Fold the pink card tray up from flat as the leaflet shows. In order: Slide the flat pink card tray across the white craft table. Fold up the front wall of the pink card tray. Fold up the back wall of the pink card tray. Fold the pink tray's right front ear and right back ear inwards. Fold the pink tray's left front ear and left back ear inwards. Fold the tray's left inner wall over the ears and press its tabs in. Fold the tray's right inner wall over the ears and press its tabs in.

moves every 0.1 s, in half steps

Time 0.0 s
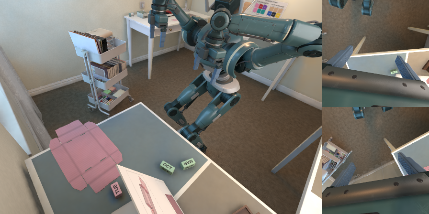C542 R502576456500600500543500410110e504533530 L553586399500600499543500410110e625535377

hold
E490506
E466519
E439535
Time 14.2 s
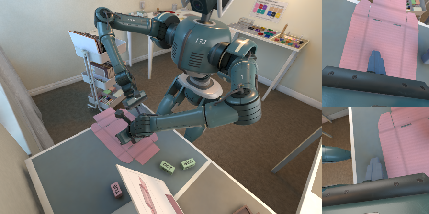C542 R494646388548580465433508427000e438558460 L471646359456580540568501573000e561568331

R484510487 L503518500
R475504477503498500500
R473500476
R486496486
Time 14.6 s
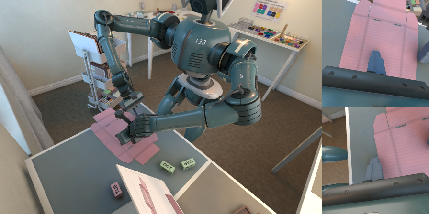C542 R491646385549580466434510426000e437561460 L471646359456580540568501573000e561568331

R496490493
R496486493
R496482493
R494476492
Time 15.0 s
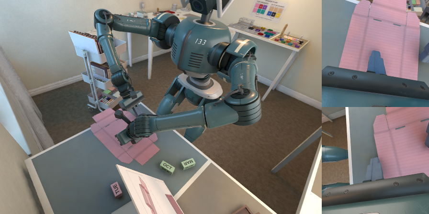C542 R490644385549581467434510426000e437559460 L470646359455580540568501573000e561568331

R490472487497502503500
R486472483494502506500
R480472477492500506500
R475474469490500507500
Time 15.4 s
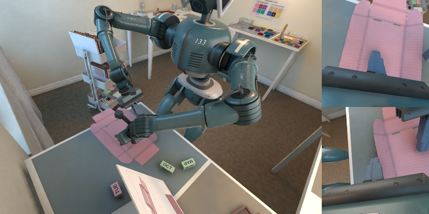C542 R488639383547581465433506426000e437556461 L470646358455580539568502574000e561568331

R466486460492500506500 L506518506
R462500456494502506500
R462518459496502504500
R470528465
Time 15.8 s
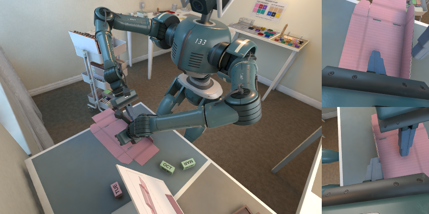C542 R482637375544581461433501426000e438558460 L470646358455580539568502574000e561568331

R477532475e503526483
R483536483e504524482
R492528492
R496516499
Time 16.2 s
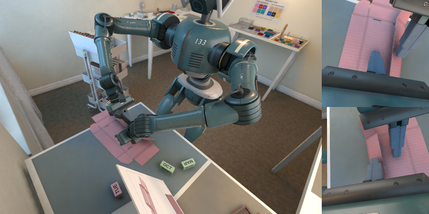C542 R478642371544581460433500426000e438563457 L470646358455580539568502574000e561568331

R500494503
R503472508
R514452517
R517446523
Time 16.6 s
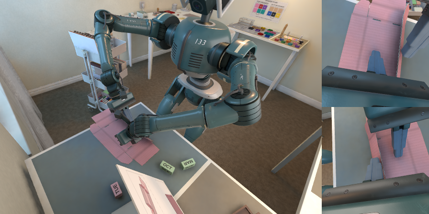C542 R480637373544581460433500426000e438558459 L470646358455580539568502574000e561568331

R484458501497500503500
R443476472494500506500
R426492449494500506500
R431504442494500506500 L507516504
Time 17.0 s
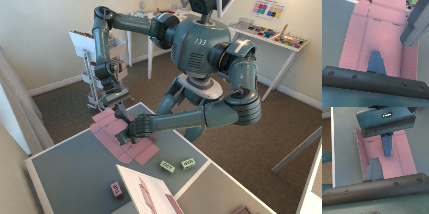C542 R472631369541581458433495426000e437558461 L470646359455580539568501574000e561568331

R435510435492500506500 L507504504
R439514434492500506500e513536456 L508492506
R445524431493500507500e521534448 L520488523500498497500
R453534431493500507500 L533492538e513464499
